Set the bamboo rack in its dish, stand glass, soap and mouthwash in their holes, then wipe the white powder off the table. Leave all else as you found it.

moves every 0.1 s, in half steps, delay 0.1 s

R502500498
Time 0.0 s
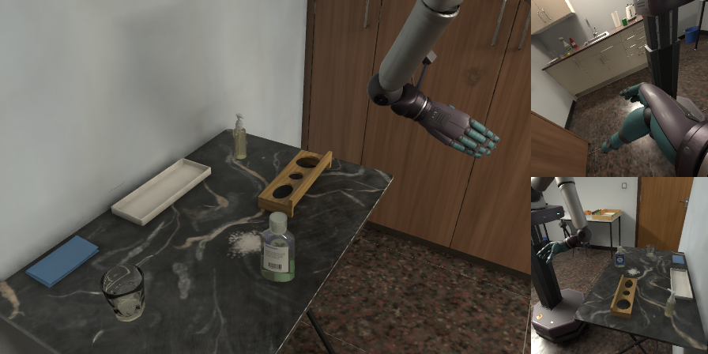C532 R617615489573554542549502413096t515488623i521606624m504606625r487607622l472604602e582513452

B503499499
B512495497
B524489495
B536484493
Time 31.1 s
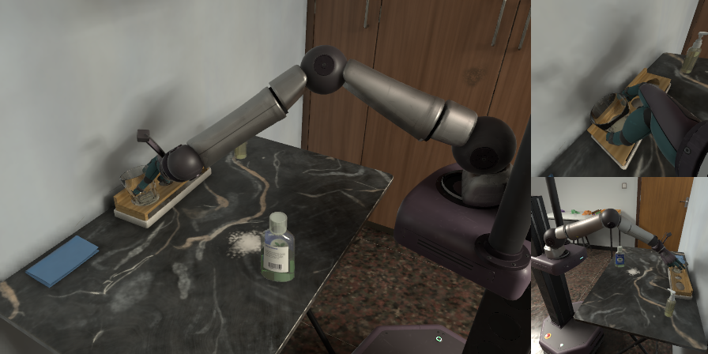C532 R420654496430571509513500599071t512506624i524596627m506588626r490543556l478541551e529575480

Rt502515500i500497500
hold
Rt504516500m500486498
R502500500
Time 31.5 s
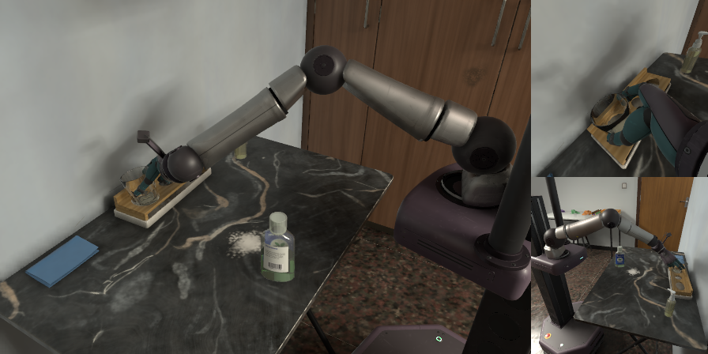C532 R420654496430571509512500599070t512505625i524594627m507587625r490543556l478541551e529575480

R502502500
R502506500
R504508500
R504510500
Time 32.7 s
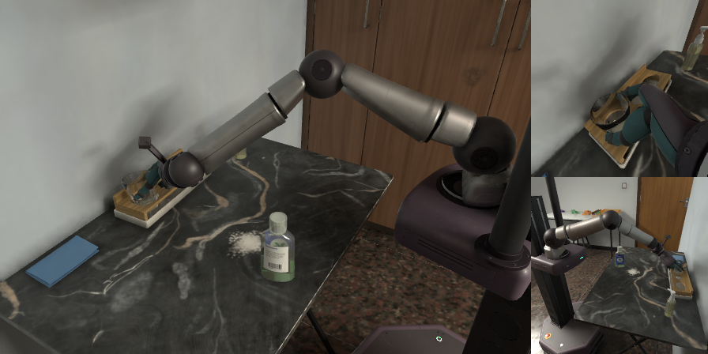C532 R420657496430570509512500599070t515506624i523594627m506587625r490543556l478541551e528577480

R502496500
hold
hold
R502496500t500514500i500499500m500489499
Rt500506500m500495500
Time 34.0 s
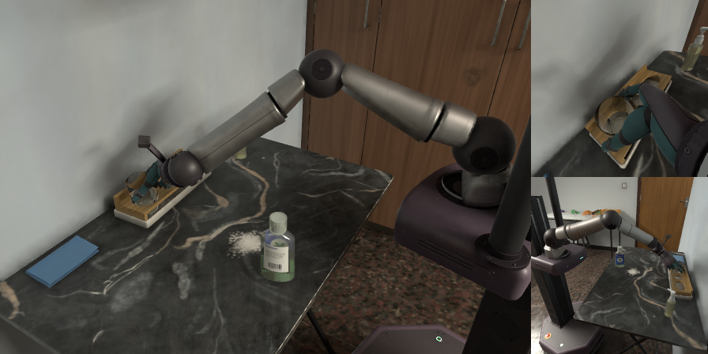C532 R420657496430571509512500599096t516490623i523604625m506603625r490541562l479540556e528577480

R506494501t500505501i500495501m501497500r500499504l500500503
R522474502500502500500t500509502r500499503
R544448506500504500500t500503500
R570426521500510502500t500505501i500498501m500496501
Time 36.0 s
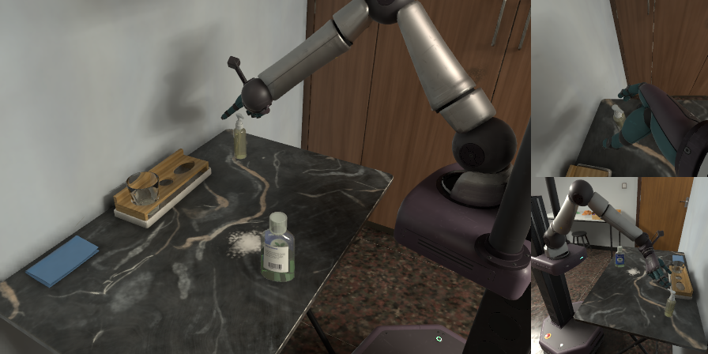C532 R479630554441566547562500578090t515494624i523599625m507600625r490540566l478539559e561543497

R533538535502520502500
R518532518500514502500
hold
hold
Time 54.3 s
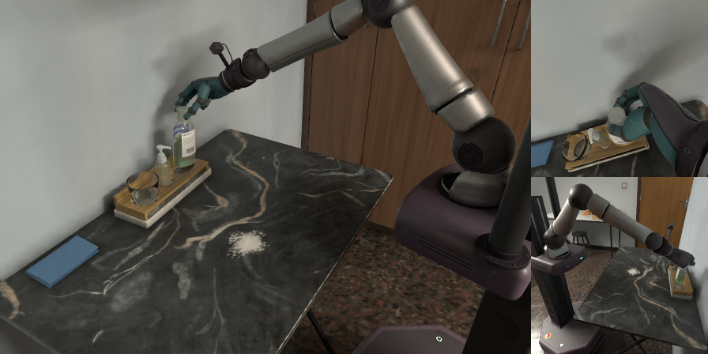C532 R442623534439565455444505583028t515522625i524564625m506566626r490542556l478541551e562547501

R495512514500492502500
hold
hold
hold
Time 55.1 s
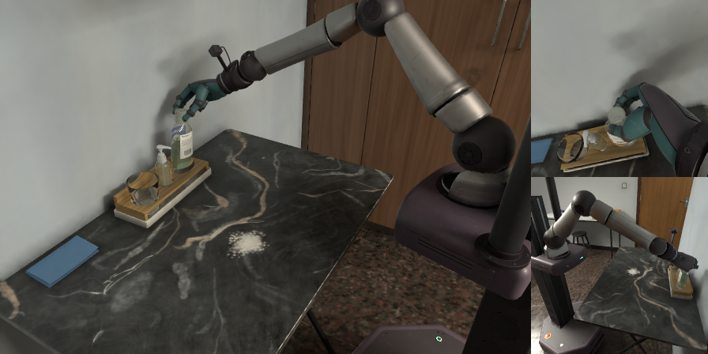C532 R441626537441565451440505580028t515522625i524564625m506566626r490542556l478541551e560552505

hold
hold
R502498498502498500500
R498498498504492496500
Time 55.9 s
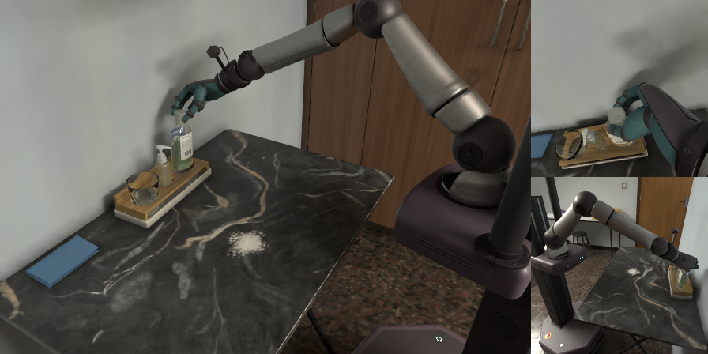C532 R440627536444567450437504577028t515522625i524564625m506566626r490542556l478541551e559553505

R504510502
R507508507
R509504509
R507502507502500500500
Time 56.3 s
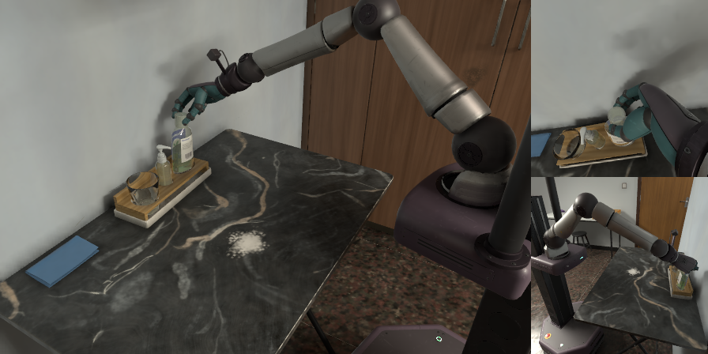C532 R440629537444567450436504577028t515522625i524564625m506566626r490542556l478541551e558554506

R502502498504500496500
R499500492509500495500
R495498485511500495500
R495500485511500495500
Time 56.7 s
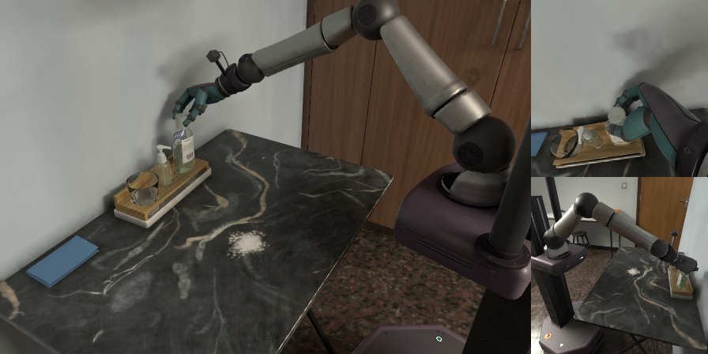C532 R440629537446569452436503577028t515522625i524564625m506566626r490542556l478541551e558554505

R495500485511500495500
R495502485509500495500
R495502487509500495500
R495504487508500497500
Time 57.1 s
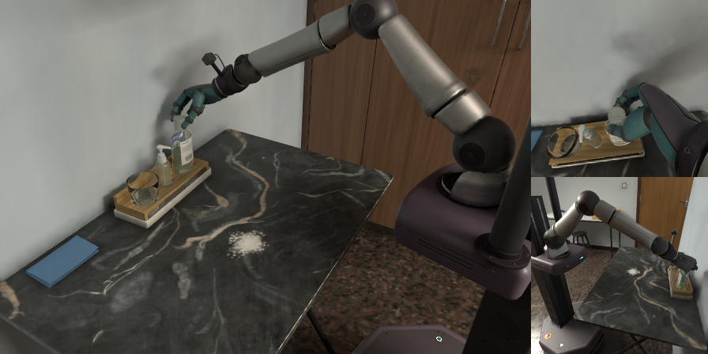C532 R439630535448573456436501577028t515522625i524564625m506566626r490542556l478541551e556553502

R499506492
R501510494
R502512498
R504512500
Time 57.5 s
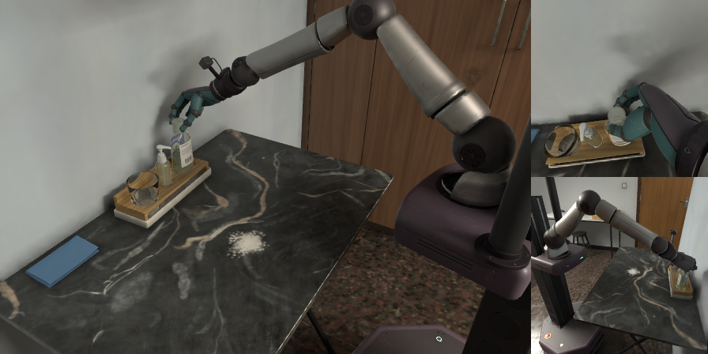C532 R439632533449575458436499577028t515522625i524564625m506566626r490542556l478541551e554553500

R504512500
R504512500
R502514498
R502514498
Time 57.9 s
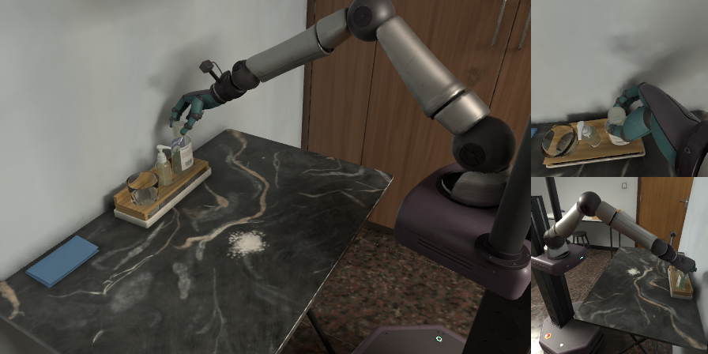C532 R439634533449575458436499577028t515522625i524564625m506566626r490542556l478541551e554554501

R502514498t501524493i499491498r500501500l500501499
R502512500
R502510500
R504506500
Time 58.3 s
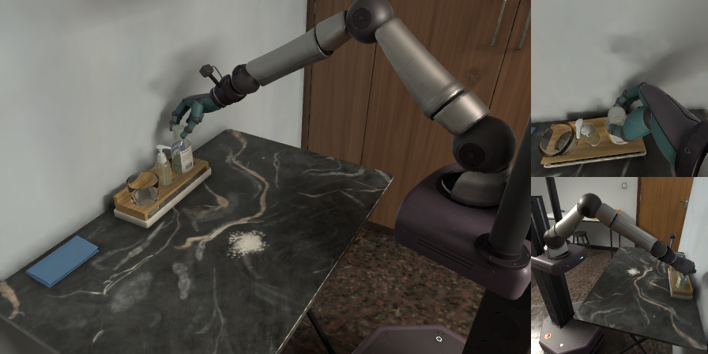C532 R438637533448575458436499577028t515523625i524565625m506566626r490543556l478542551e554555503

hold
hold
hold
Rt501519495i498492498m500490496
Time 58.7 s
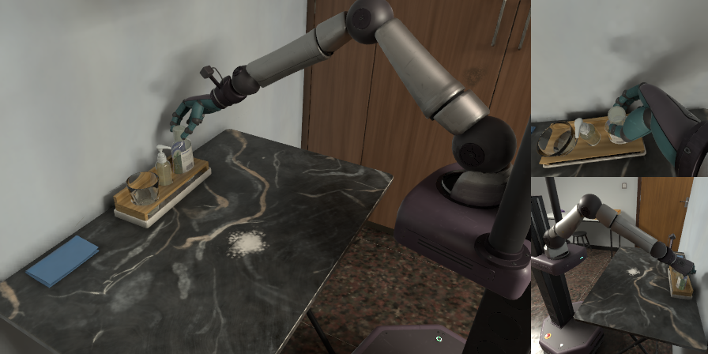C532 R439637533448575458436499577028t515523624i524565625m506567626r490543556l478542551e554556503

R502498498t500507499i499497499m500496499
Rt500499500i500501500m500501500
Rt500497500i501503500m500503500
Rt500496500i500505500m500505500
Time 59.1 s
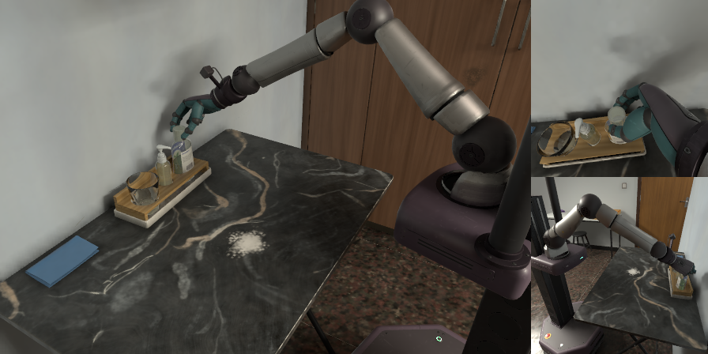C532 R439637533448575458436499577031t515521625i524566626m506568626r490543556l478542551e554556503

Rt500487499i500516499m500515499r500499504l500499501
R502498500t500492500i500513500m500512500l501498505
Ri500509500r500497504l501498504
Rt500501500m500501500r500499505l501498506
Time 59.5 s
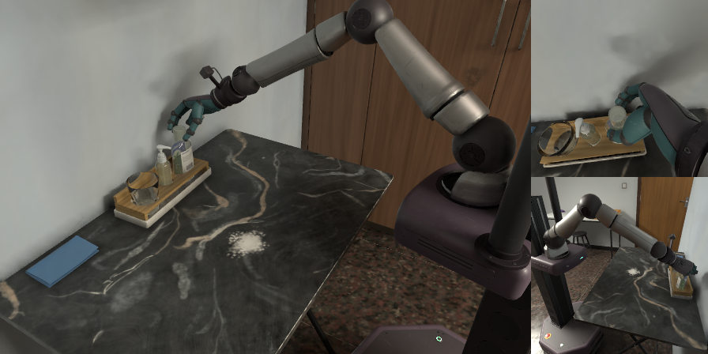C532 R439637533448575458436499577055t515511624i524580625m506581626r490542560l478540554e554556503

Rr500499505
R504492500r500501503l500500504
R510468505502496500500r500500502l500500502
R518438506508492499500
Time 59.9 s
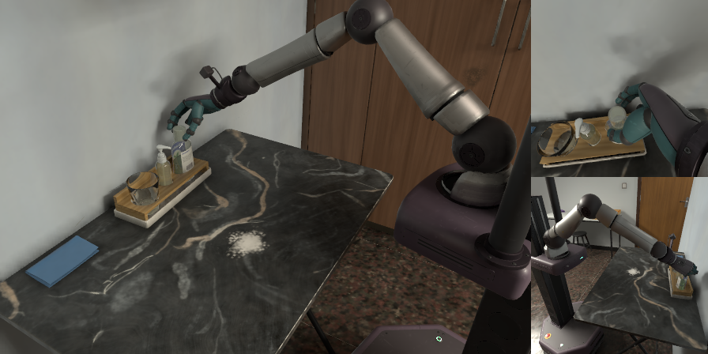C532 R439637533448575458436499577054t515512624i524581625m506581625r490541565l478539559e554556503

R517410492517484496500
R511398469525476494500
R493424431529468493500
R474462399531466493500
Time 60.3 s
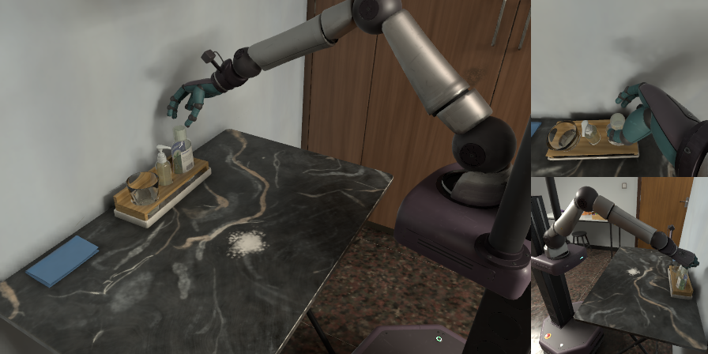C532 R441624531454579461430494571054t515512624i524582625m506581625r490540566l478539559e556549499

R458504377529466493500
R449530368529470495500
R445546366526472497500
R445554366524474496500
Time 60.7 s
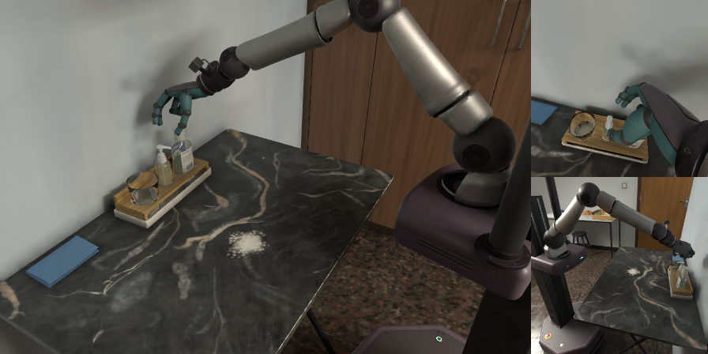C532 R434625513463587466418487556054t515512624i524582625m506581625r490540566l478539559e553546490

R445558366524474496500
R445558366523474494500
R445556366522474496500
R445556366524474496500
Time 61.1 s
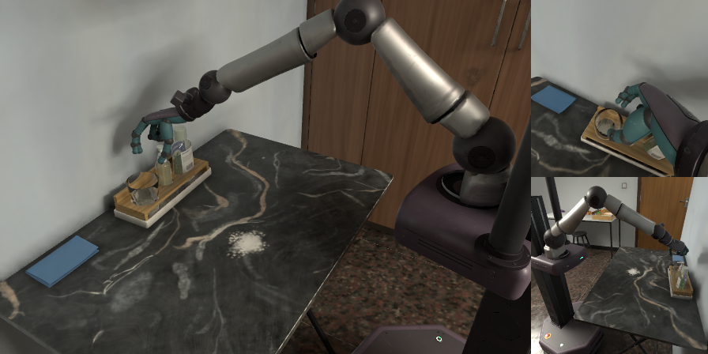C532 R426634493470592473411483542054t515512624i524582625m506581625r490540566l478539559e544550482

R445558368524476496500
R445558368524476496500
R445562368525474494500
R447564368525474494500
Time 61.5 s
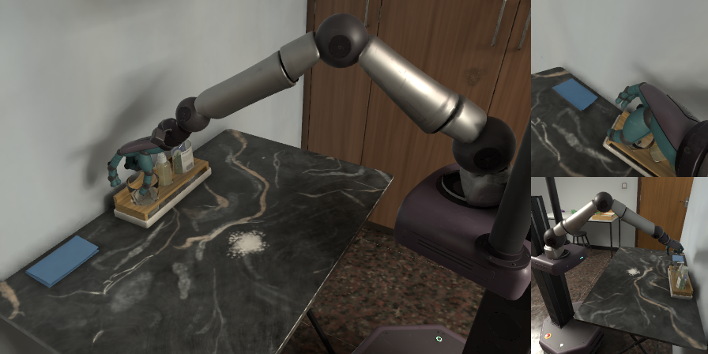C532 R417644473475595482406481527054t515512624i524582625m506581625r490540566l478539559e534556469

R450566376525474494500
R455568387524474496500
R463568406524474496500
R471568427522476498500
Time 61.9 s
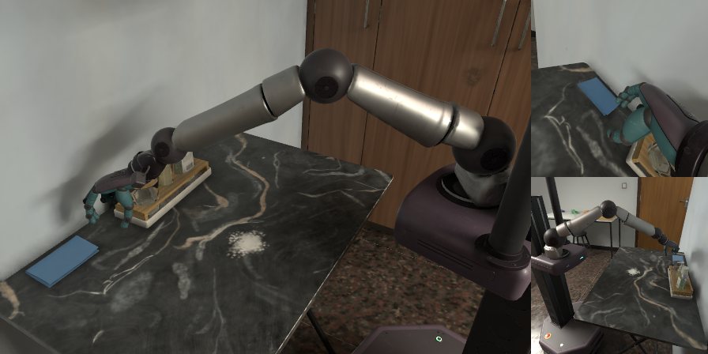C532 R409654454480598491402481510054t515512624i524582625m506581625r490540566l478539559e526568454

R483562450520478498500
R491552469516482498500
R497534486
hold
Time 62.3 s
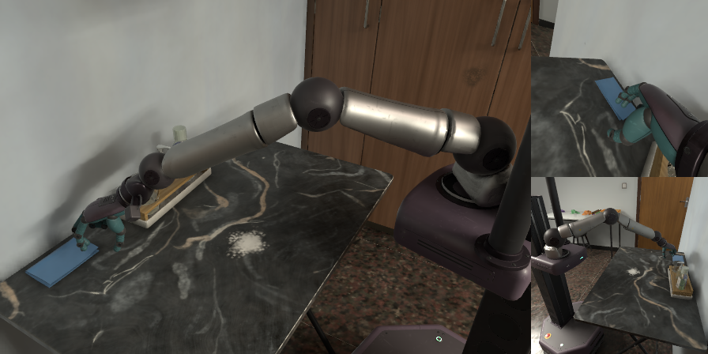C532 R406664446483598500402483497054t515512624i524582625m506581625r490540566l478539559e522579448

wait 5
R502496500
hold
hold
R504496500
hold
hold
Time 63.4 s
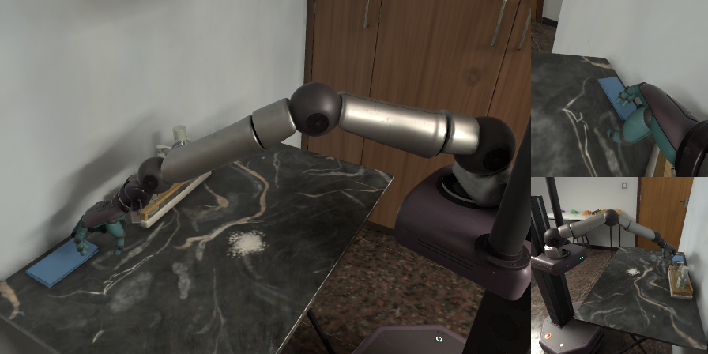C532 R405666446483599501402483495054t515512624i524582625m506581625r490540566l478539559e522582447

hold
hold
Rt505502501i500503500m500501500
Rt529516499i501519498m500511501r500499507l501500501
Rt550540487i502538490m500534500r499506532l500500514
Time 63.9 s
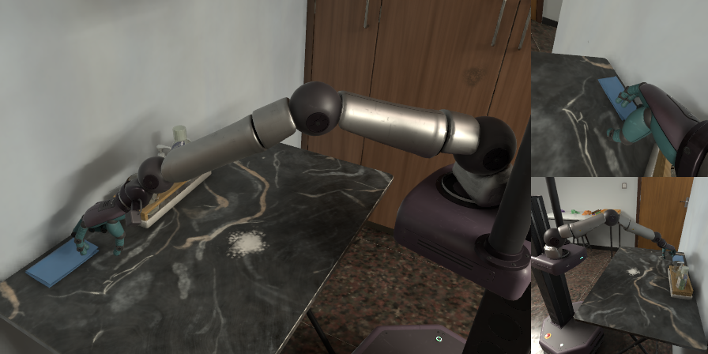C532 R406666446483599501402483495054t518514625i524584626m506582626r490540566l478539560e522581447

Rt548560469i502547480m499555489r494546553l492522541
Rt520568456i501537479m498555477r493599527l482564537
Rt491555461i500520485m498536477r494590502l481582507
Rt484530478i500509492r497551482l488556488
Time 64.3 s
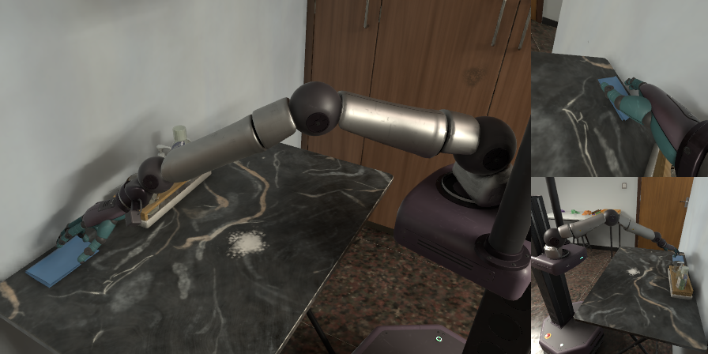C532 R406666446483599501402483495042t573583588i526635605m505644611r484612619l466581606e522581447

Rt489512492i500506493l497524484
Rt494504498r500509491l500507493
R502512500m500501499
R502540500
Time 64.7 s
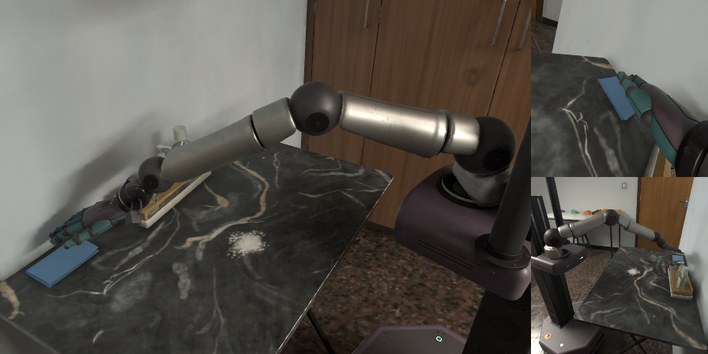C532 R406666446483599501402483495029t557603574i526643597m504653603r483642600l460622586e522581447

R504566500
R504582500
R504580498
R504572498
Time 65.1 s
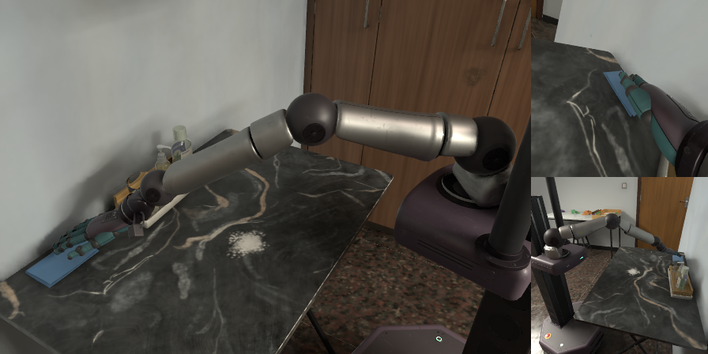C532 R406675446483599501402483495030t556604574i526643597m505654602r483645597l460623585e520587448

R504554498
R502530500
Rm500499501
Rr499499501
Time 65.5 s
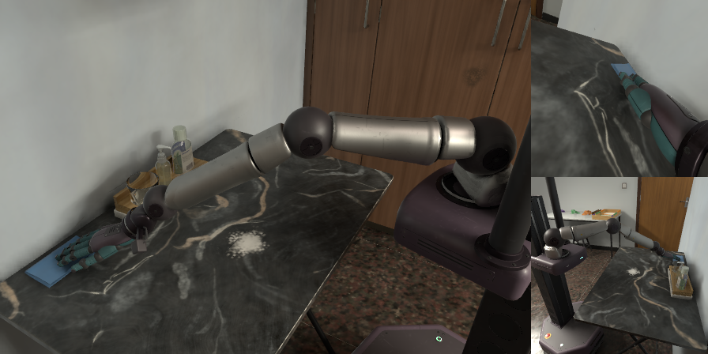C532 R405683446482598501402482496031t556604574i526644596m504656599r483646597l460623585e519594448

Rm500497503
Ri501499502m500496504
hold
R518504502m500496505
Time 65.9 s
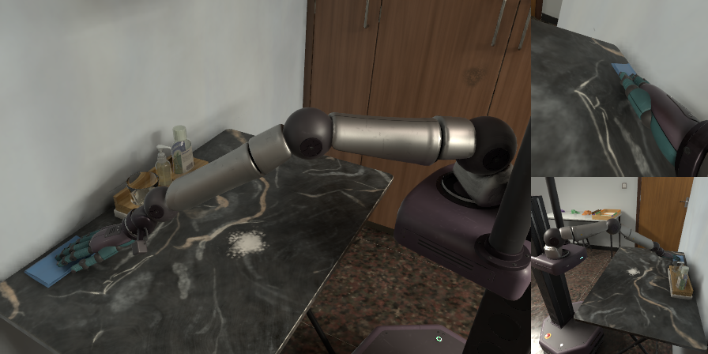C532 R405683445481598501402481496031t556604574i527644596m504655599r482645597l460623585e519595448

R542504500500498496500r499499502
R576506502i500498502m500495506
R608504503500496496500r500498502
R632506505500494496500m500494507
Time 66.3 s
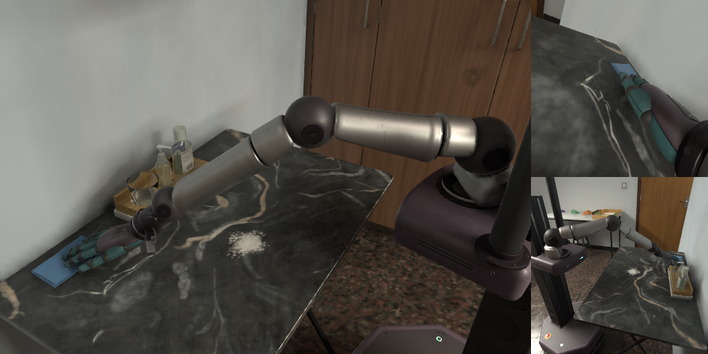C532 R411683446481598501402481495031t556604574i527644596m504655600r482646597l460623585e520589450

R646506507500490496500i500498502
R654506510501488494500i500498502m501494507e540418603
R657506514499486494500e545432611
R657504520499486494500i500498503m501493507e549444614
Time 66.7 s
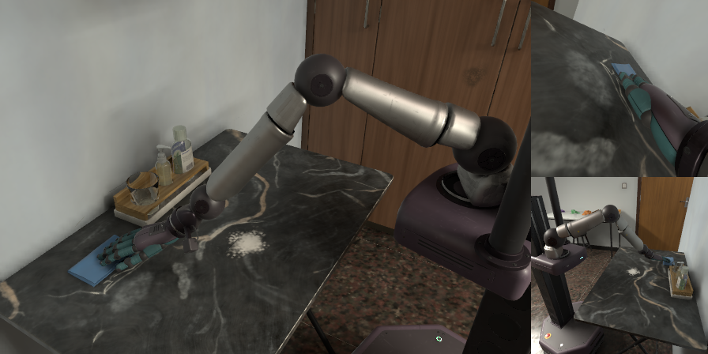C532 R432684447480598501402480491030t556604574i527644596m504655600r482645597l460623585e525573461

R656504524499484494500
R654504528501484494500m501493508
R654504530501484494500
R653510534499486494500m500493508
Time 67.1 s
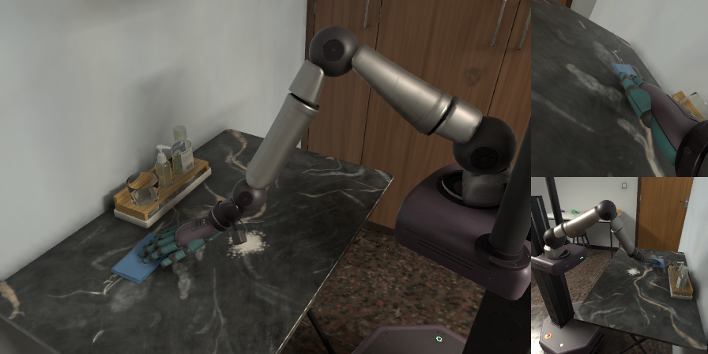C532 R454683451480598499404480483030t556604574i527644597m504654601r482645597l460623585e533565479

R653518536499486494500
R653528538499488494500
R653536540501488492500
R649536539501490490500i501497503m501491510
